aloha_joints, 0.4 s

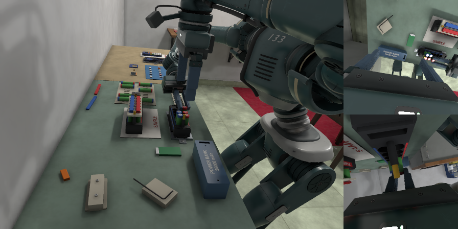R joints 85 56 -107 123 -47 31 -70, 324 -35 84, -15 86 -49, -99 -17 0, 17. L joints 119 47 -95 114 -65 97 -112, 378 175 239, 0 0 -100, 0 -100 0, 110. Torso joints 321. Base. Camera 488 665 417, -16 -87 -46, -99 12 11
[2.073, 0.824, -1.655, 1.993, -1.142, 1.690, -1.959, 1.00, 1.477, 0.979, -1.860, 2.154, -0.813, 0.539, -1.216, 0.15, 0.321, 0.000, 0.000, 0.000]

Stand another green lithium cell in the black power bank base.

[2.070, 0.825, -1.657, 1.996, -1.146, 1.687, -1.958, 1.00, 1.471, 0.970, -1.884, 2.142, -0.797, 0.524, -1.253, 0.09, 0.323, 0.000, 0.000, 0.000]
